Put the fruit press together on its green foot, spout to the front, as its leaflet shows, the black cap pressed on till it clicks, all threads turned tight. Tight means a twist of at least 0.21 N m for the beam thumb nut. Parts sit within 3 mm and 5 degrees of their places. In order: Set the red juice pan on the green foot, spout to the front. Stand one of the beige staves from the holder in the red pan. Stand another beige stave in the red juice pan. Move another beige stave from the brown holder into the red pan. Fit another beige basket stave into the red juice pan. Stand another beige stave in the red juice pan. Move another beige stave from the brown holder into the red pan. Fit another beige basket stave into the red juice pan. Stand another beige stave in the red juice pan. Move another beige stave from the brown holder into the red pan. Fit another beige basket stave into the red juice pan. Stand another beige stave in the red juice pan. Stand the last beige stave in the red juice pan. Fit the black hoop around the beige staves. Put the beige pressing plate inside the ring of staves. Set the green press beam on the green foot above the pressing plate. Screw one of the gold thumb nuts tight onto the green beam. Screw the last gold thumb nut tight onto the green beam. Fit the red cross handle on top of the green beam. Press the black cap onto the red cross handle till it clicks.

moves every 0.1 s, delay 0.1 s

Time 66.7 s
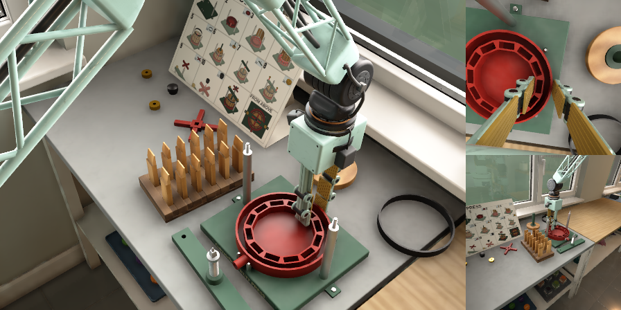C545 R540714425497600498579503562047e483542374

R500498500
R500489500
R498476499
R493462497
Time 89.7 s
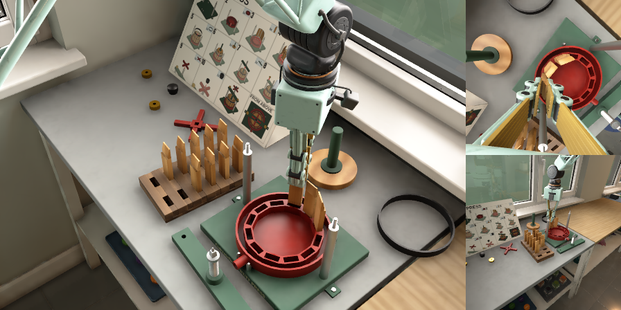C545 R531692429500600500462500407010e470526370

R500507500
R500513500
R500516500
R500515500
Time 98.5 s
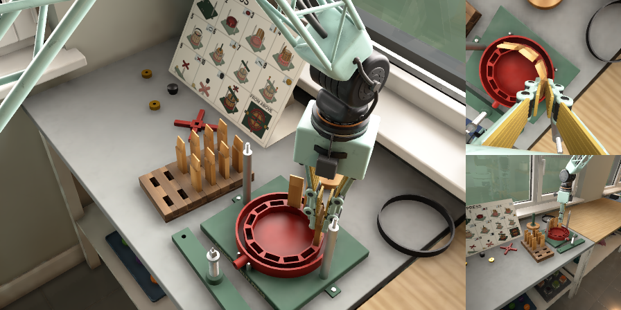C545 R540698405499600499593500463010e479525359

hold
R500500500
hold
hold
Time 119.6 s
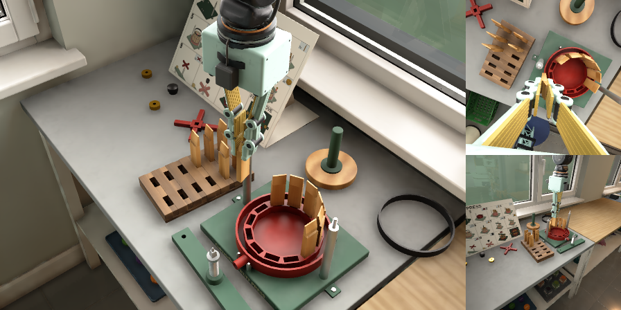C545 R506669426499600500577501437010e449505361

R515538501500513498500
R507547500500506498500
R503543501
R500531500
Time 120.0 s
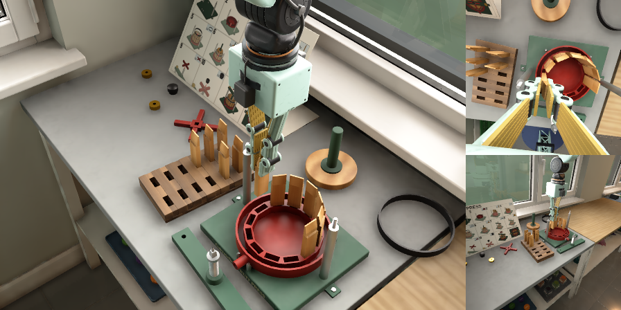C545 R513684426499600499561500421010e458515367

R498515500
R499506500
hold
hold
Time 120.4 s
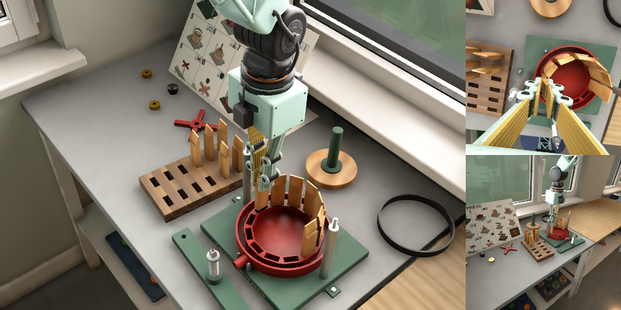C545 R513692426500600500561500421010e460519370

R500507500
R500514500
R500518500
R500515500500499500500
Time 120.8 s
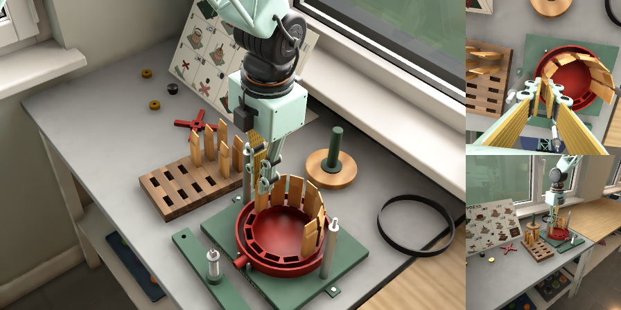C545 R513695426500600499562500421010e462520371

R500508500
R500503500
hold
R500503500
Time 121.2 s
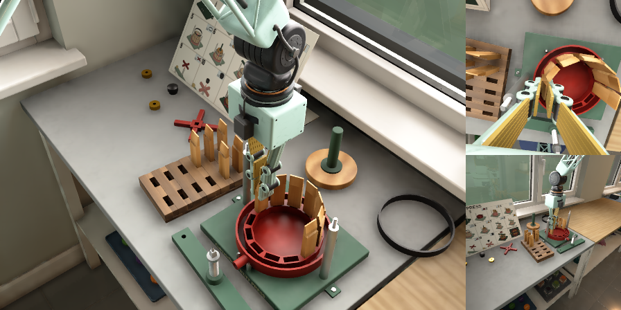C545 R513699426500600499562500422010e463522373

R500500500
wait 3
R500500500500500500510
R500500500500500500505
hold
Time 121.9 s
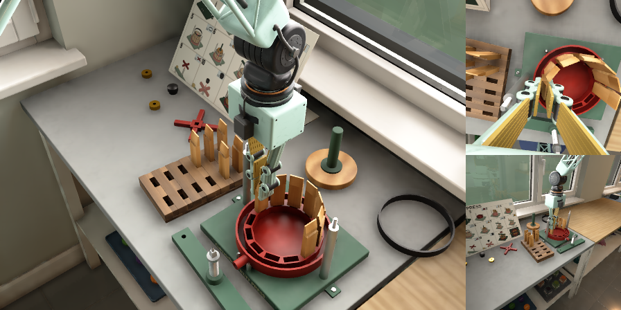C545 R513699426500600499562500422010e463522373

hold
hold
R500492500
R500481500
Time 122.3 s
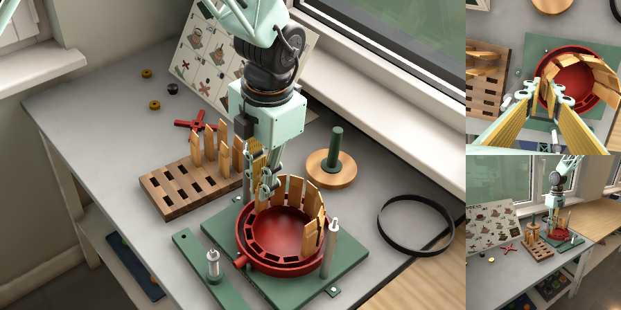C545 R513699426500600499562500422015e463522373

R500464500
R500452501
R497446503500504501500
R494448507500509501500
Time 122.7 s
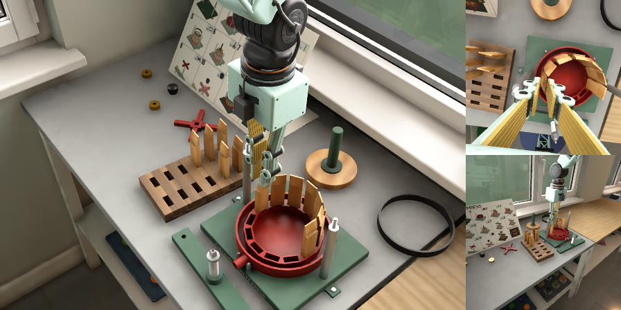C545 R513685426500600500562500422015e458515367

R488460513499517501500
R481473519499524500500
R477489525499530500500
R474499527500533501500
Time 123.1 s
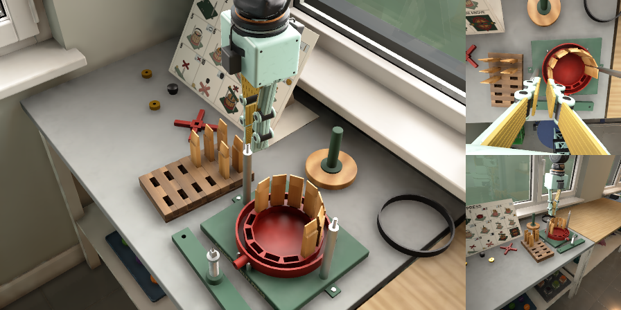C545 R508667431500600500542500409015e449506363

R474506528500534501500
R474508528500534500500
R474511528501535500500
R474515527501535500500
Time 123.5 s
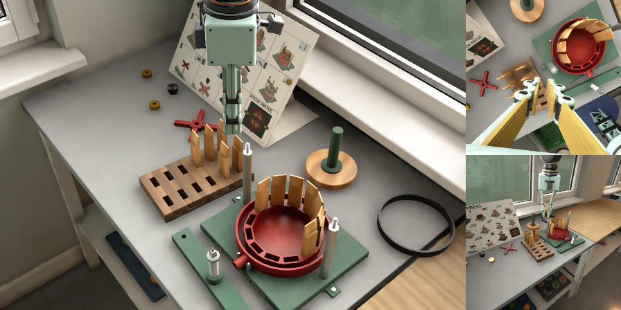C545 R499668441500600499499499400015e443508370

R474518527501534501500
R473522528501535501500
R474525527501534500500
R478525524501530500500
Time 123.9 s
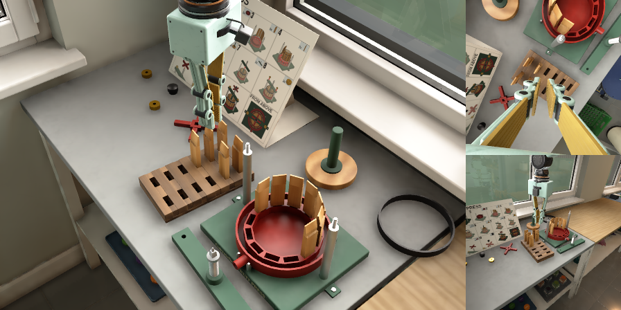C545 R486676455500600499443499418015e439514380

R482525519502524500500
R488523512502516500500
R493519506501509500500
R498510502
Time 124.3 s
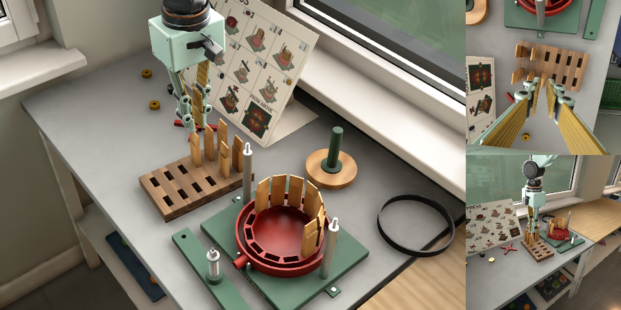C545 R477686463500600499418500443015e437520389

hold
R500499500
hold
hold
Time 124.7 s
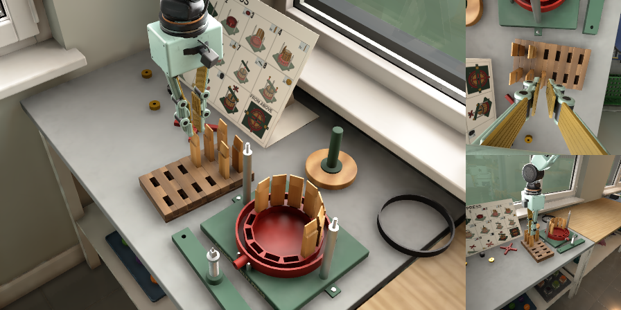C545 R477689464500600499416500446015e437521390

R500502500
R500514500
R500526500
R500531500
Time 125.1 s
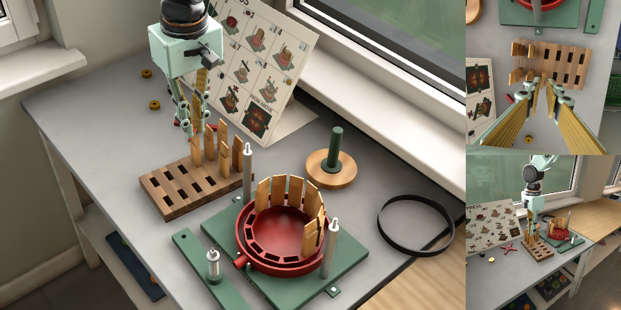C545 R477691464500600500416500446015e437523391

R500527500501501500500
R500517499
R500507500501500500485
hold
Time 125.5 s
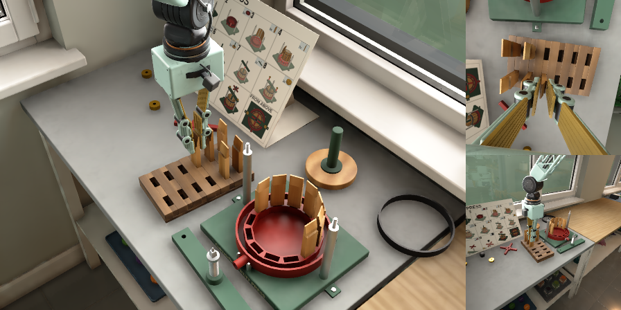C545 R477702464500600500415500447015e440529396

hold
hold
R500498499
R500488499
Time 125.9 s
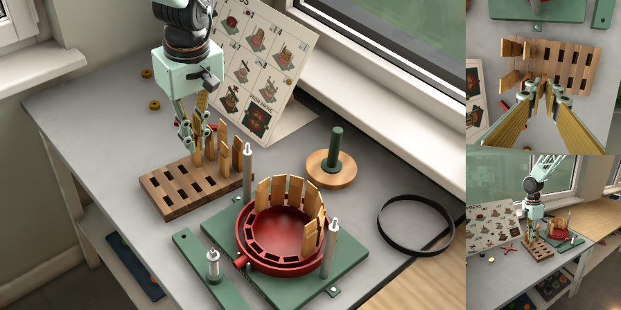C545 R477703464500600500416500446010e440529395

R501475499
R502461497500499500500
R504454492499496500500
R508456481499492500500
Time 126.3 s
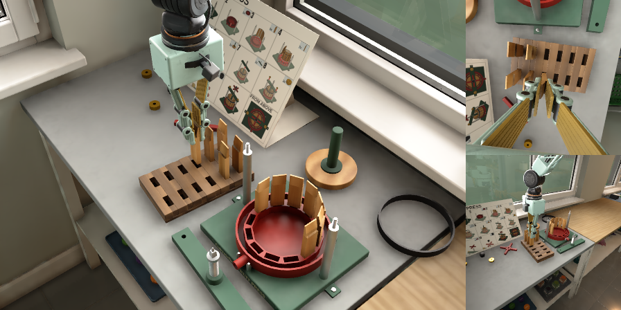C545 R477693463500600501416501446010e438523391

R513466469499488501500
R520481457499483501500
R524492448499478501500
R528500445499477500500
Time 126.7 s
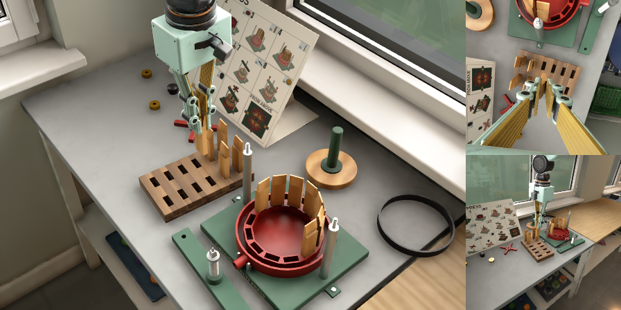C545 R483678451500600501427501432010e438511378

R530503445498477500500
R532505447498476500500
R535507449498476499500
R538508451498477499500
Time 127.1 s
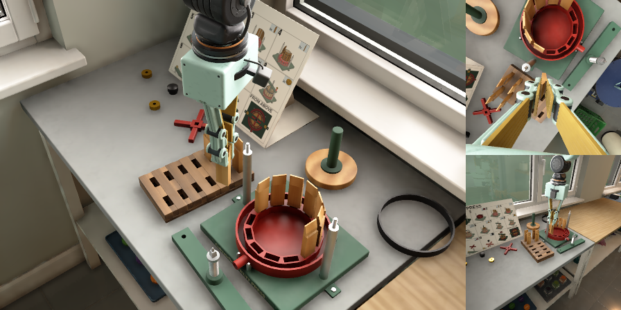C545 R496679428499600502456501410010e446506365

R540509453498477499500
R543511456498477499500
R543512458499478498500
R538515464499481498500
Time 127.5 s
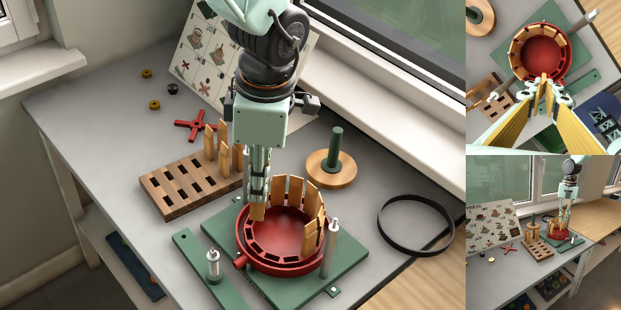C545 R513682407498600501489501401010e458507355

R531518472499484498500
R520520483498490498500
R509519492498495498500
R502513498
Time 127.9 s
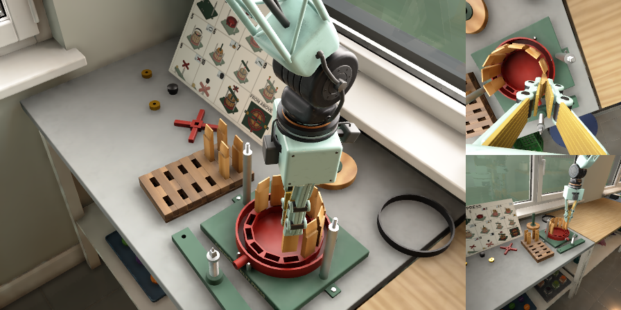C545 R526689395498600501512501401010e469512351

hold
hold
hold
R501507501
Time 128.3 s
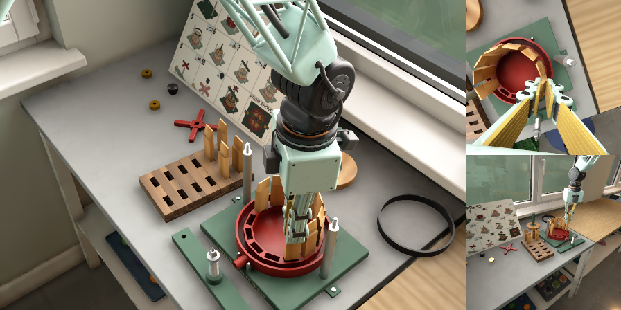C545 R526692394500600500514500401010e470513352

R501514500
R500517500
R499514500501501500500
R500508500
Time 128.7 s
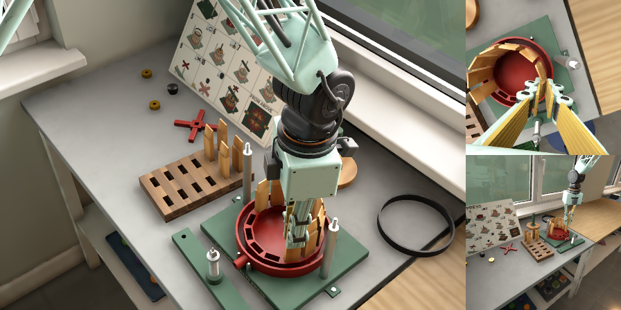C545 R527696395500600500514500401010e472516354

hold
hold
R500500500
hold
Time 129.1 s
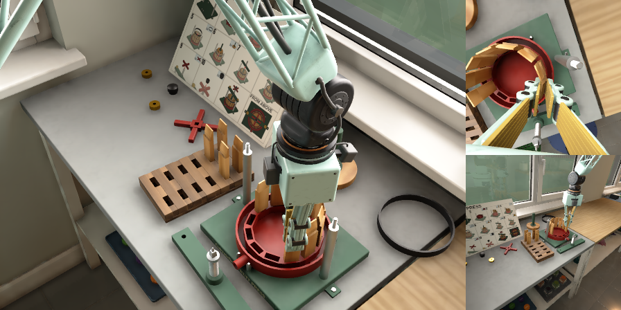C545 R527699395500600500513500401010e473517354

hold
hold
R500500500500500500510
R500500500500500500507
hold
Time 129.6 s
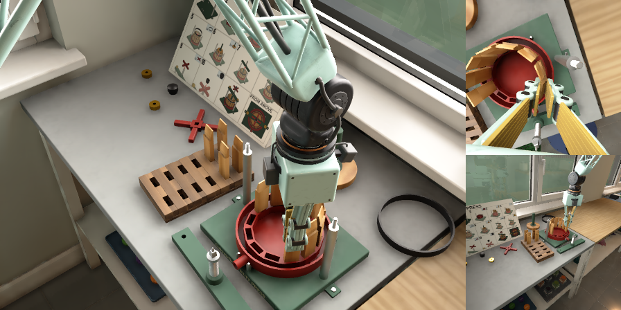C545 R526699394500600501513501401010e473517354

hold
R500496500
R500486500
R500475501
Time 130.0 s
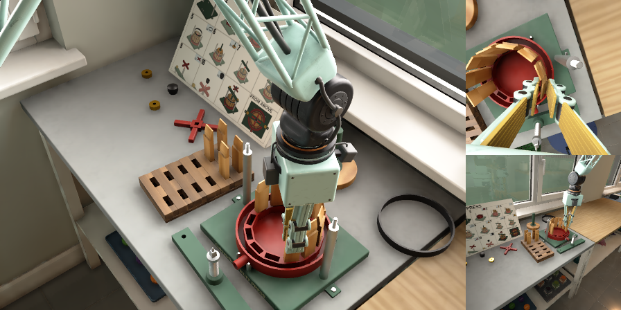C545 R526698394500600500513500401017e473517354

R499468501
R497468506499503501500
R491469517499509501500
R485472529500515501500
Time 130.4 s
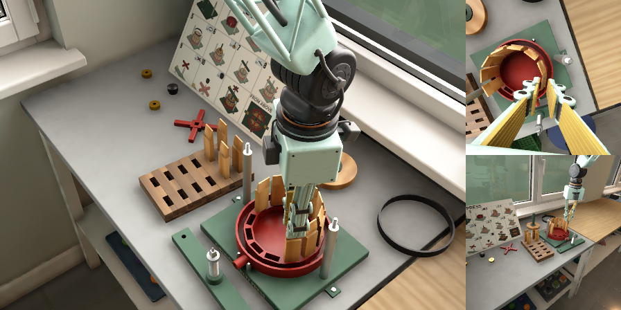C545 R526688395500600501513501401017e466510350

R478473540500521500500
R475474548500526500500
R472477552500528501500
R472481553500528501500
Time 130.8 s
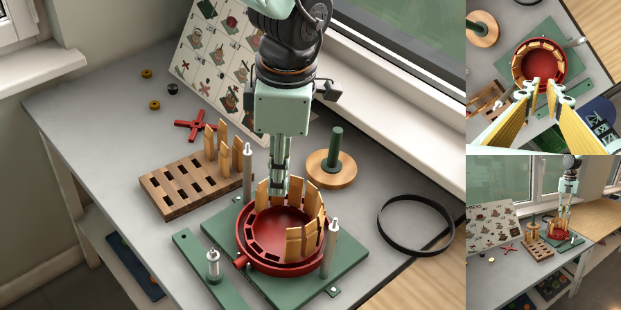C545 R517674411501600500481500402017e456505355

R471486554501529501500
R470491555501529501500
R471495554501529501500
R473503551501527501500
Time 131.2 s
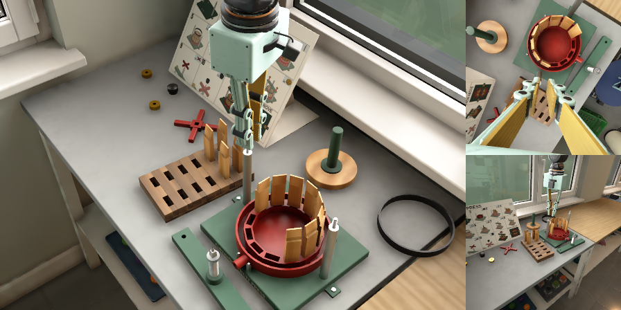C545 R505667434501600499442500419017e447507365

R478517541502522501500
R484530530502516500500
R491543518502510500500
R495546509
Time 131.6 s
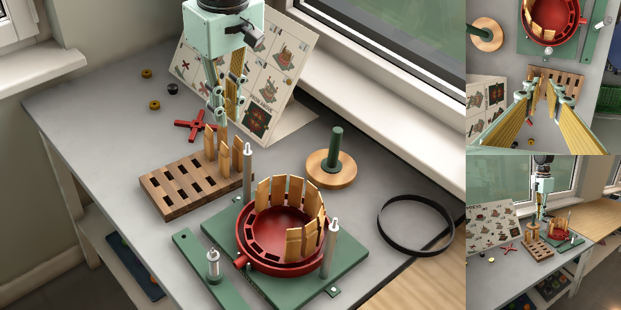C545 R495673452500600498418499443017e443514378

R499538503502501501500
R500524500
R501511499
hold
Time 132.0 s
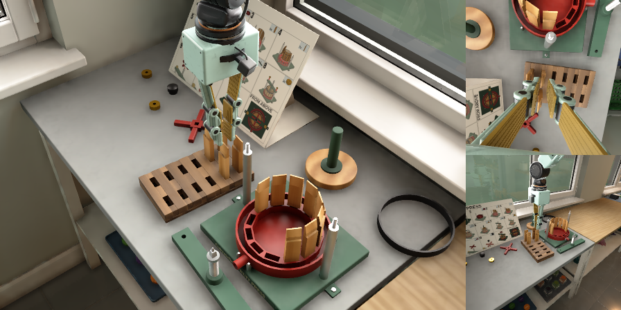C545 R493687455500600499416499446017e447522385

hold
hold
R500514500
R500527500
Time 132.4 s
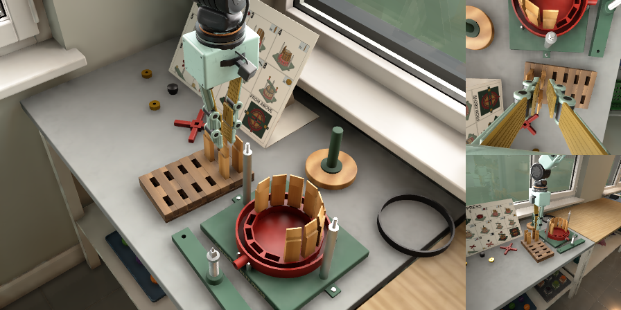C545 R493689455500600500416500446017e447522384

R500534500
R500527500
R500516500
R500507500501500499483
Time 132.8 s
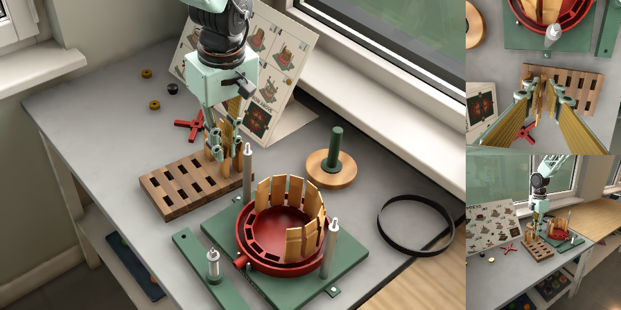C545 R493701454499600499416499446017e450529389

R500500500
hold
hold
R500498500
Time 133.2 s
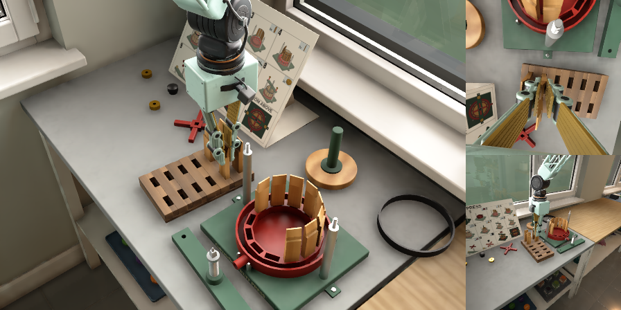C545 R493703455500600500416500446010e450529390

R500488500
R500475498
R499464492500498500500
R498463484499496500500
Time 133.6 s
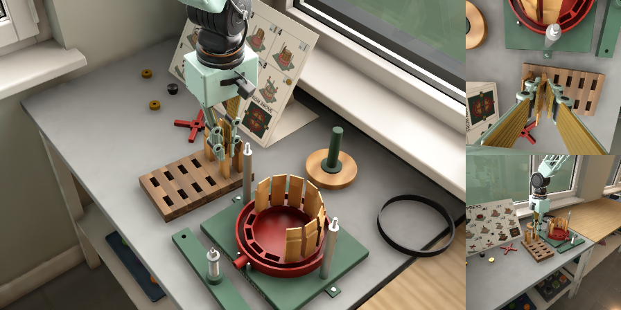C545 R493697454500600501416501446010e449526387

R496472467499492501500
R495484452499488501500
R498495441499486501500
R504499438498484501500
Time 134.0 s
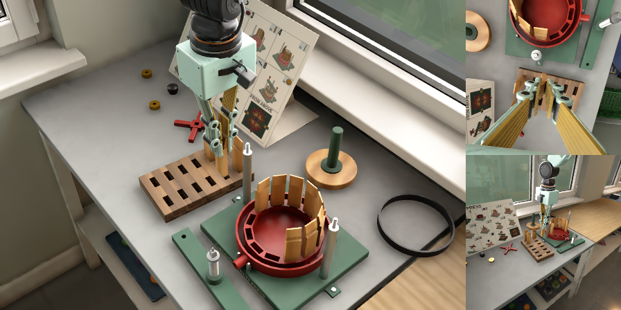C545 R492685441501600501423501436010e445513376

R515501438498483501500
R525501441498483501500
R535502447498483500500
R541503453497483500500
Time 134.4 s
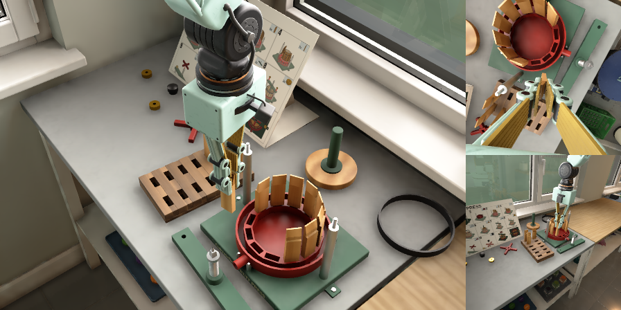C545 R498685415500600502441502419010e450506361

R541506461497486500500
R537510469498489499500
R525515481499493498500
R512518491499496498500
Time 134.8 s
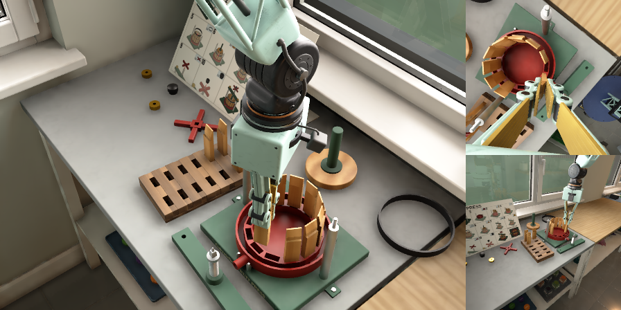C545 R514687398498600501459500409010e462508352

R504513498
hold
hold
hold
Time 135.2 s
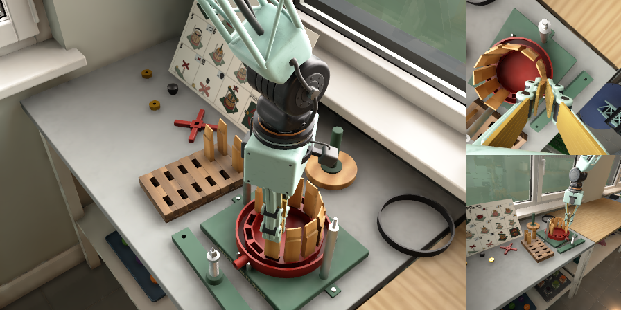C545 R517692396500600500463500407010e465511353

hold
hold
R501507500
R501514500
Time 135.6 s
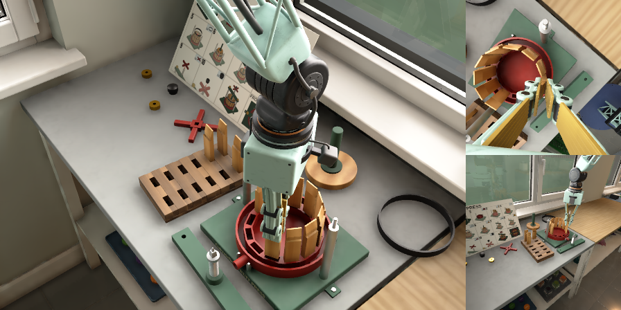C545 R517692396500600500463500407010e465511353

R500518500
R500515499
R500508500
R500503500
